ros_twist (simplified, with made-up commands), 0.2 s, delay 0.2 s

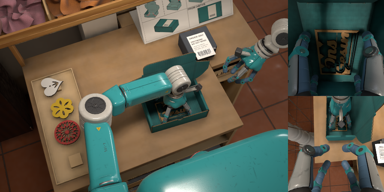R 389 -218 193, 1 57 -82, 67 -62 -42, 40, tips 0 -27 124, 26 0 123, 0 27 123, -26 0 123. L 415 -25 28, 1 1 -100, -73 -68 -1, 126, tips 0 73 123, 73 0 124, 0 -73 123, -73 0 123. Base. Camera -56 225 1168, 43 -13 -89, -33 -94 -2

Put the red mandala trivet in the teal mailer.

right_twist: {linear: {x: 0.000, y: 0.000, z: 0.000}, angular: {x: 0.00, y: 0.00, z: 0.00}}
right_gripper: {position: 0.041}
right_thumb: {thumb_x: 0.000, thumb_y: 0.000, thumb_z: 0.000}
right_index: {index_x: 0.000, index_y: 0.000, index_z: 0.000}
right_middle: {middle_x: 0.000, middle_y: 0.000, middle_z: 0.000}
right_ring: {ring_x: 0.000, ring_y: 0.000, ring_z: 0.000}
left_twist: {linear: {x: -0.008, y: -0.002, z: 0.123}, angular: {x: 0.00, y: 0.00, z: 0.00}}
left_gripper: {position: 0.126}
left_thumb: {thumb_x: 0.000, thumb_y: 0.000, thumb_z: 0.000}
left_index: {index_x: 0.000, index_y: 0.000, index_z: 0.000}
left_middle: {middle_x: 0.000, middle_y: 0.000, middle_z: 0.000}
left_ring: {ring_x: 0.000, ring_y: 0.000, ring_z: 0.000}
cmd_vel: {linear: {x: 0.000, y: 0.000}, angular: {z: 0.00}}
